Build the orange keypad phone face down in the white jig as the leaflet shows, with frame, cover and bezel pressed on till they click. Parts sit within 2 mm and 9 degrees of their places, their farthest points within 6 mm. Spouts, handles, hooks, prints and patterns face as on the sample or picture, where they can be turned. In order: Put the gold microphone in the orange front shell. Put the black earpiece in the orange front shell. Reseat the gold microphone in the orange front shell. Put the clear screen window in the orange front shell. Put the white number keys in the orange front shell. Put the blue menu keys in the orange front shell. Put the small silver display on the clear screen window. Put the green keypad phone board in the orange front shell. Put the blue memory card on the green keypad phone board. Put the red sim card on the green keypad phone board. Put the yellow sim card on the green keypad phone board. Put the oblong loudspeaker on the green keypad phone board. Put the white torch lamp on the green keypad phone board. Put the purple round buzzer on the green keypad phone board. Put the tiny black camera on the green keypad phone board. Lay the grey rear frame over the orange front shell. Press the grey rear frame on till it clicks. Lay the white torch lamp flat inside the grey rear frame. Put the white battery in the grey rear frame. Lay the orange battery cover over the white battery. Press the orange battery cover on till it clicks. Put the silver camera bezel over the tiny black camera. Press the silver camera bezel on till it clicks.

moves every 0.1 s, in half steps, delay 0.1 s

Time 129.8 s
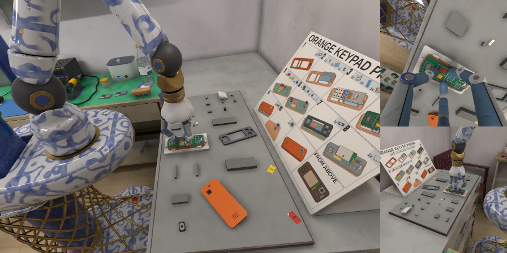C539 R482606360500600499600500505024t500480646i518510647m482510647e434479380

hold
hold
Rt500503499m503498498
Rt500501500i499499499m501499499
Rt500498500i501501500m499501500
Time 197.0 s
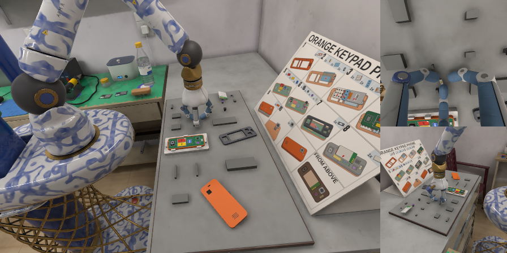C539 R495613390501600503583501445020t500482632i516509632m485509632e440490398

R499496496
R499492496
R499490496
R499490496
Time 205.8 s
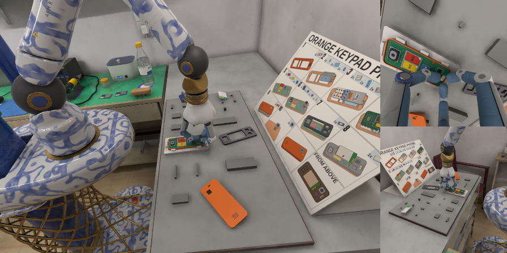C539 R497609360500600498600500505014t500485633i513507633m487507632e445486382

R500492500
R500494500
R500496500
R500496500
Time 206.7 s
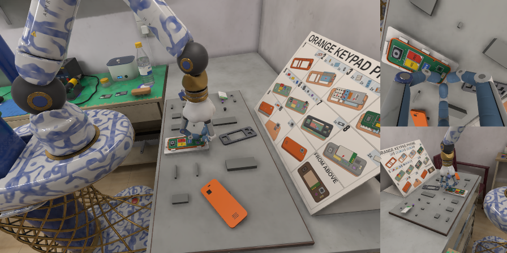C539 R497608361500600498600500505014t500485633i513507633m487507632e444485382

R511492530500480500500m501500500
R519488545500472500500
R526486560500460502500
R532486577500448502500
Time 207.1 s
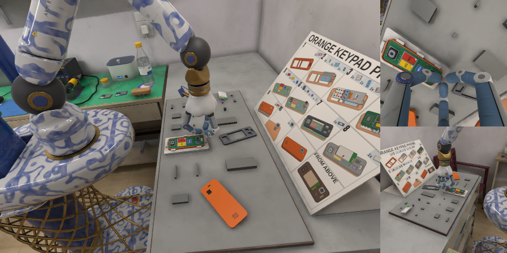C539 R500606369500600498597500524012t500486633i512507633m488507633e444486384

R538492592500438500500
R542500601502430500500
R545508605502428500500
R542516603502430500500e527540535
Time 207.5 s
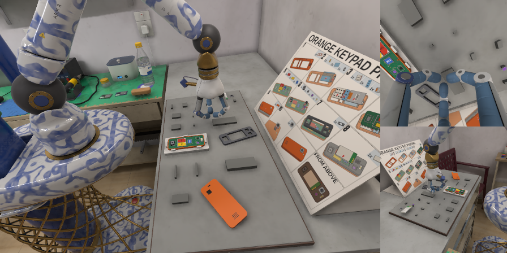C539 R509605389500600498574502567012t500486633i512507633m488507632e447491390

R539518596502436500500e529542534
R536518586502444500500
R530516565501456498500
R522514548501466498500
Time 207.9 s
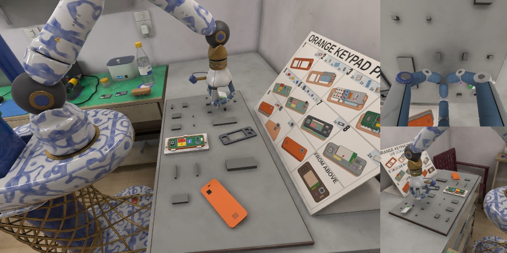C539 R518609410499600498536502593012t500486633i512507633m488507632e453500396

R514510534502478500500
R509508521502486500500
R504504507
hold
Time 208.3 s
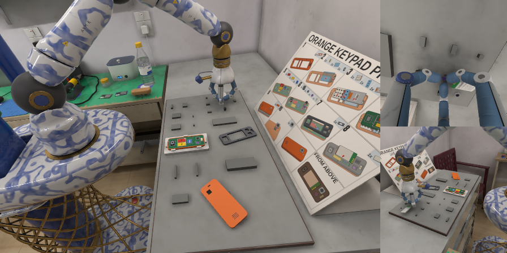C539 R521611416500600498521502598012t500486633i512507633m488507632e455503397

hold
R502500500
R502502500500500498500
R500504500
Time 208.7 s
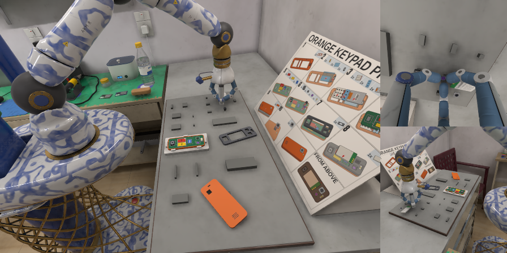C539 R521612416501600498521501598012t500486633i512507633m488507632e455503397

R500504500
R500504500
hold
R500502500
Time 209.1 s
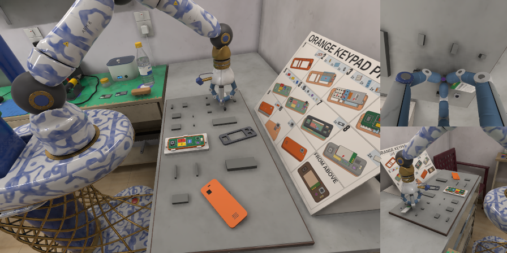C539 R521612416501600498521501598012t500486633i512507633m488507632e455504398

hold
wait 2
Rt500505500i496497500m504497500
hold
Rt500505500i496497500m504497500
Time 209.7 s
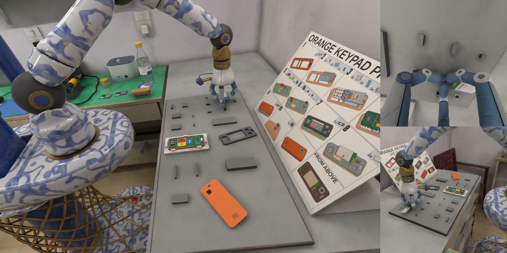C539 R521613416501600498521501598008t500488633i511506633m490506633e456504398

Rt500505500i500500499m504498500
Rt500501498i497498497m502499498
Rt500501497i496497496m503498497
R500500500t500501498
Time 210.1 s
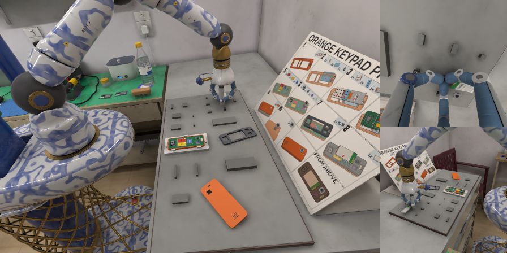C539 R521612416501600498521501598004t500491633i510506633m492505633e456504398

Ri496498498m502499498
R500494500
R500490500
R500484498
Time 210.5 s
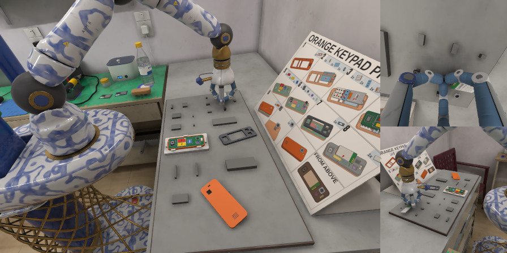C539 R521612416501600498521501598004t500490633i509505632m491505632e455503398

R500480498
R497478497500502500500
R494476493500504500500
R492474481500510500500i498499499m503498498
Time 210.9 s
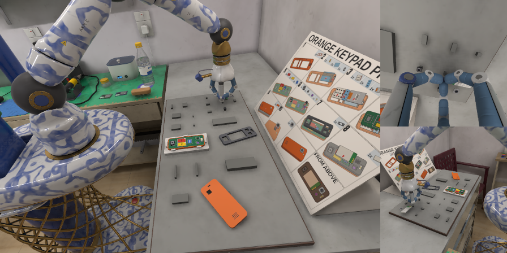C539 R521607416501600498522501598004t500490633i509505632m491505632e453500396

R486478468500516502500
R479484454500524502500
R471492439498530500500
R465496428498538500500
